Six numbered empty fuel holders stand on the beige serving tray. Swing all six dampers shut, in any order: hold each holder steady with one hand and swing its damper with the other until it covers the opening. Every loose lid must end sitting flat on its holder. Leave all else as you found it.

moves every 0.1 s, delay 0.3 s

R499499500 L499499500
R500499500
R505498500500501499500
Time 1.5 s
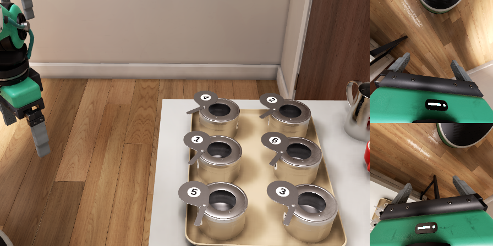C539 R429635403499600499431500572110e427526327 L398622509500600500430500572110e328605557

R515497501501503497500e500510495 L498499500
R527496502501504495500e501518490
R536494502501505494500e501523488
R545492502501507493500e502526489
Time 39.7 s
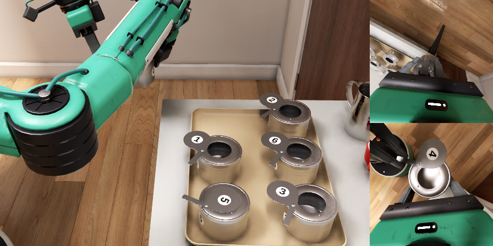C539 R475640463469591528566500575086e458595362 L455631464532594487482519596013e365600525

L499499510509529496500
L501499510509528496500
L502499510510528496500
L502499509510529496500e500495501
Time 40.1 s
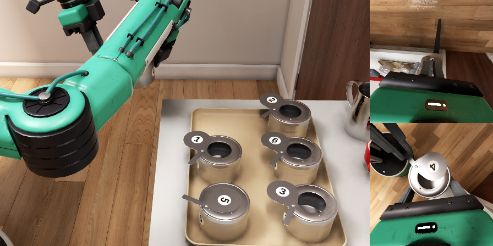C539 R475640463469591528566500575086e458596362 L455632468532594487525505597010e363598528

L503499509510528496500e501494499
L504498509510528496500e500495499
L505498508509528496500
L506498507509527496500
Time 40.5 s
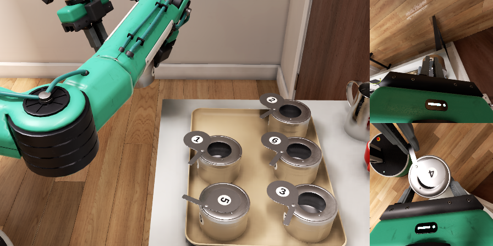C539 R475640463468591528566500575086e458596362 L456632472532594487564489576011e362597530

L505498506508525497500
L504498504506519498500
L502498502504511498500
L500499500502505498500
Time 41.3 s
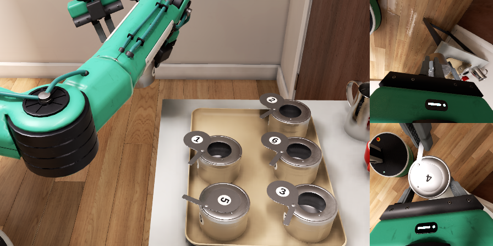C539 R475640463469591528567500575086e457595362 L461631477532594487592472527012e363595529

hold
hold
hold
L498498501
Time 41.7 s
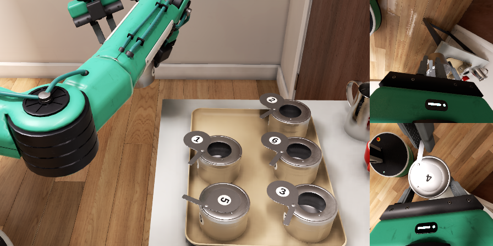C539 R475640463468591528566500575086e457595362 L461631476532594487592472526020e363595529

L496492502
L493483502500499500500
L489473502499496501500
R500498499 L487468502499491502504
R506498496 L490479499499483505500e502483493
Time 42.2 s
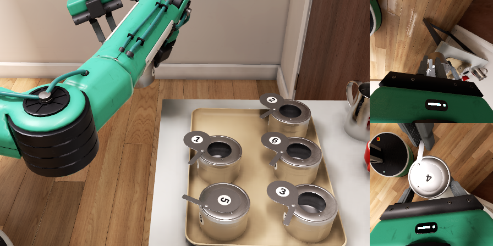C539 R475640463468591528566500575086e458595362 L460629477532594487592472527020e363595529

R514498493 L494492495497476507504e507488486
R528498488501502500500 L496499492496473507500e507494485
R540499483 L495500492496472507503
R547498480500503500500 L495500493495472507500
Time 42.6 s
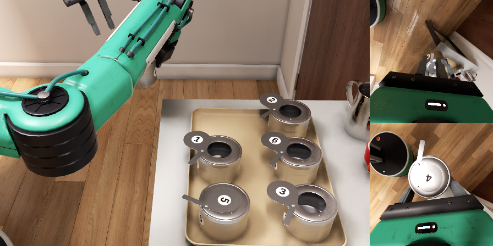C539 R477640462468591527566500575086e457596362 L456619477529595491587478545026e362588529

R550497479500503499500e504496513 L495499492494473506500
R551498479500503499500 L496499492494473505500
R550499479500503499500 L495498491493472504505
R546507480499503499500 L496499491493472503500
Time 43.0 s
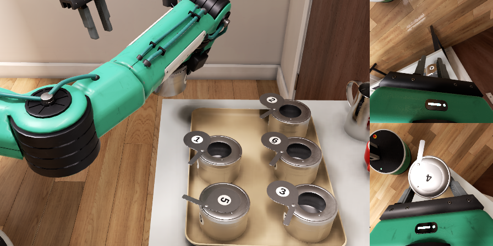C539 R496640455469590529569500572086e458596363 L455620473521598495562491578029e365586524

R539516484499502499500 L496499492492472503500
R523528491 L497499491492472502500e500502498
R508535497500501499500 L497499491492472501505
R500534499 L497498491492472500500
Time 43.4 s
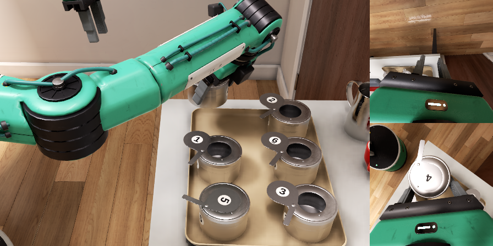C539 R517642446470591530572501569086e460596370 L454620470518598493524503597034e366587521

R498529499 L497498491491473499503
R498520500e501508507 L498498492492473498500
R498511501e501504507 L498498493492474497500
R498503500e501500505 L498498493494478497500
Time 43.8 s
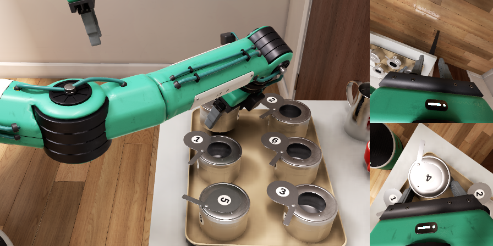C539 R522657444471591530573500569086e460601374 L453620466521597488481516597042e366588522

R498500500500500500518e500501504 L498499494495483498500
L499498496496487498500
L499499498498491498503
L498499499499495499500
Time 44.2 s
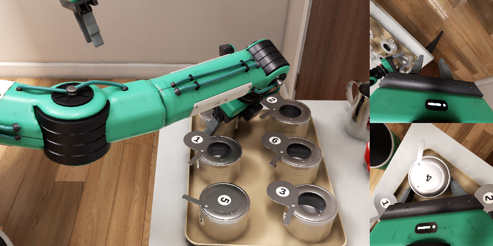C539 R522662444471591530573500569087e460603374 L453619463529595487449527582042e365590524

hold
hold
hold
hold
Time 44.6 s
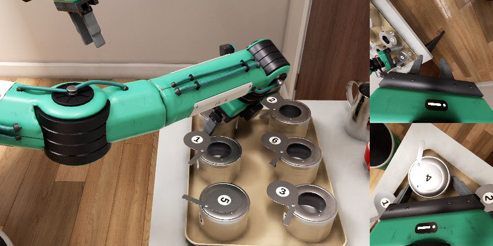C539 R522662444471591530573500569104e460603375 L453619461532594488440530574045e365591525

hold
R498492500
R498483500
R499469500
R498459496500498499500
R497464481500492499500
R496476464500484500500
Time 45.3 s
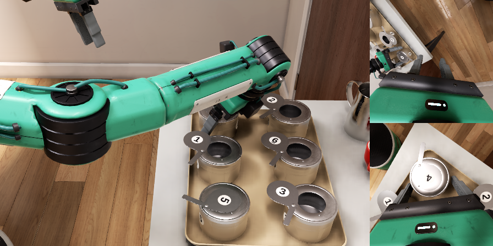C539 R522659444471591530573500569104e460602374 L453619462532594487440530574045e365591525

R497489453500479500500
R497498449500478500500
R496501455499481501500e497497493
R497501464499484500500
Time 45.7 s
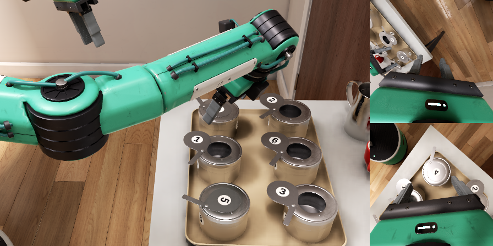C539 R521645436468591527564500577104e460597371 L453619462532594487440530574045e365591525

R497499476500488500500
R497499485499493500500
R498499494
hold
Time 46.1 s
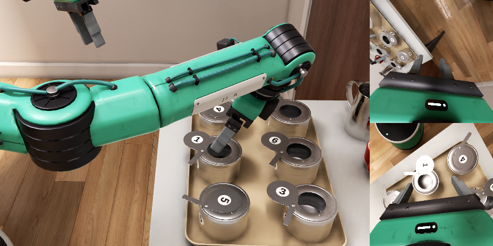C539 R521645417462591516538500592104e458596365 L453619461532594487440530574045e365590525

R498499500500500500500
hold
hold
R499498500
hold
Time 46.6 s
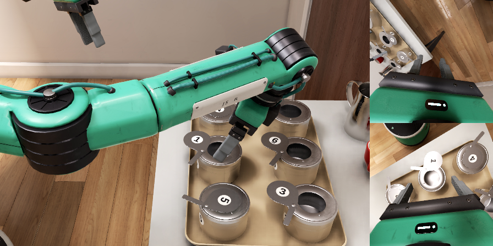C539 R520645412460591513532500595104e458596363 L453619462532594487440530574045e365590525

hold
R498508500
R498519500500499500500
R499529500 L499499500
R499535501
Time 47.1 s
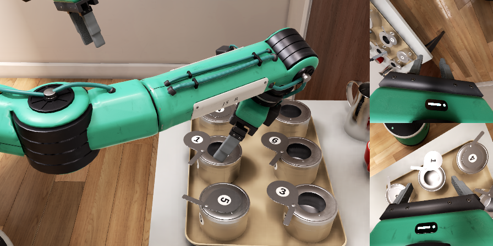C539 R521645412460591513533500595104e458596364 L453619461532594487440530574045e365590525

R499528500
R498516500
R498506500
hold
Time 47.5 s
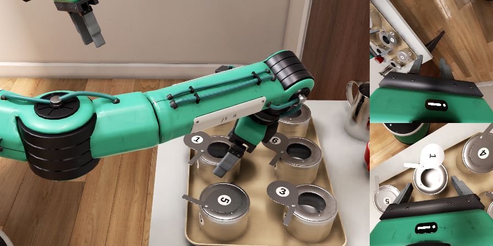C539 R521658413460591513532500595104e458601365 L453619462532594487440530574045e365590525

hold
R498499500500500500474
hold
hold
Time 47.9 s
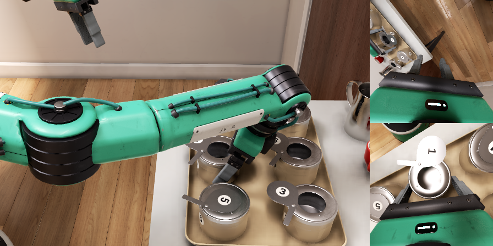C539 R521662413460591513532500595104e458603365 L453619461532594487440530574045e365590525

R499498500
hold
hold
hold
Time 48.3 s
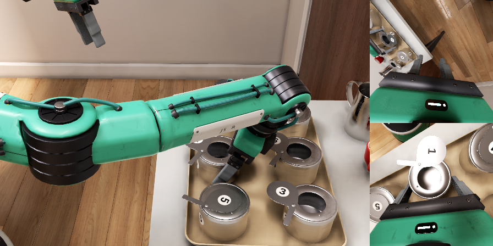C539 R521662413460591513532500595104e458603365 L453619462532594487440530574045e365590525

hold
hold
R498498500500500500490
hold
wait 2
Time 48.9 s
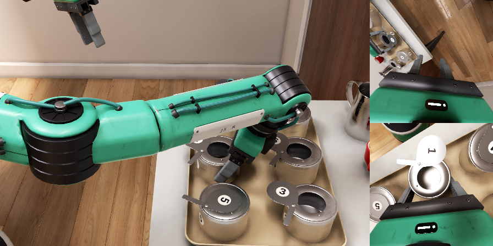C539 R521662413460591513532500595086e458603365 L453619462532594487440530574045e365590525

hold
R498490500
R498481500
R498467500e500488502
R497457501e501483502
R489455509500501500500
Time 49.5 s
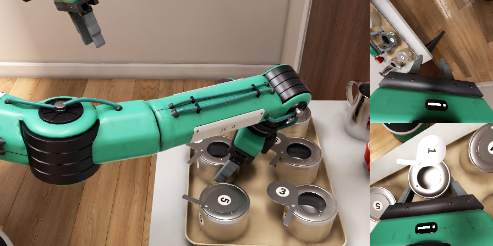C539 R521661413460591513532500595086e458602365 L453619461532594487440530574045e365590525

R480462520500503500500
R471477531500505500500
R464491539500507501500
R461497543501508501500e498502495
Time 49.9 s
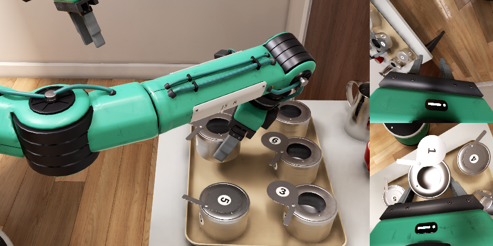C539 R519645414460591513532500595086e458596363 L453619461532594487440530574045e365590525

R460499543501508501500e498500496
R460498543501508501500e500500501
R460498543501508501500
R461499544501507500500
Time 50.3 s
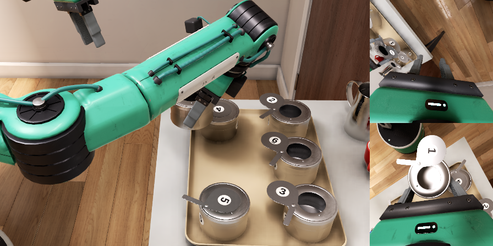C539 R505640430462591517541500591086e456595358 L453619462532594487440530574045e365590525

R462499543501507500500
R466499536500507501500
R472499529500505501500
R480498521501503500500e503499510
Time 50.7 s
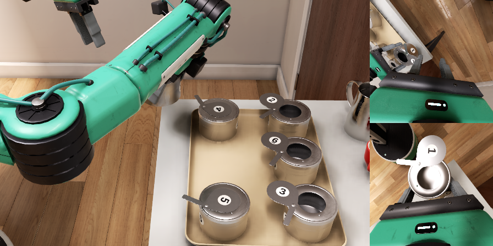C539 R488640449464591522552500586086e457596359 L453619461532594487440530574045e365590525

R488498513501502500500e501497505
R494498506
R497499502
hold
